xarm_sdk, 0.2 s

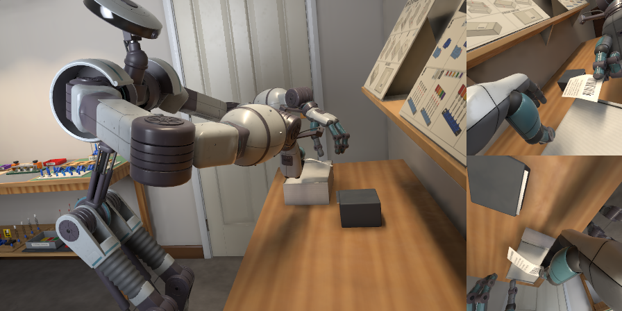R 618 66 165, 15 98 -16, -24 -12 -96, 0, tips 21 51 152, 25 66 154, 8 56 79. L 714 207 155, 11 -21 -97, -76 61 -22, 62, tips 21 -17 153, 30 -99 155, 6 -99 154. Base. Camera 706 -1168 495, -24 94 -23, 97 22 -13
right.set_servo_cartesian([617.5, 66.0, 165.0, -99.2, 12.3, -10.9])
right.set_gripper_position(0)
right.move_thumb(21.3, 51.4, 152.4)
right.move_index(24.9, 66.4, 154.2)
right.move_middle(8.4, 55.5, 78.7)
left.set_servo_cartesian([713.7, 207.1, 154.7, -167.1, -5.5, -129.6])
left.set_gripper_position(444)
left.move_thumb(21.5, -16.6, 153.2)
left.move_index(30.0, -99.0, 154.7)
left.move_middle(5.7, -99.4, 154.2)
base.move(0.0, 0.0, 0.0)

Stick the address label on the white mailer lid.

right.set_servo_cartesian([609.9, 84.4, 165.5, -100.4, 13.5, -11.6])
right.set_gripper_position(3)
right.move_thumb(22.6, 63.4, 147.9)
right.move_index(26.9, 54.3, 149.6)
right.move_middle(8.4, 55.5, 78.6)
left.set_servo_cartesian([713.8, 207.2, 154.7, -167.0, -5.6, -129.6])
left.set_gripper_position(447)
left.move_thumb(21.4, -16.2, 153.2)
left.move_index(30.0, -99.2, 154.8)
left.move_middle(5.6, -98.8, 154.2)
base.move(-0.1, 0.2, 0.0)
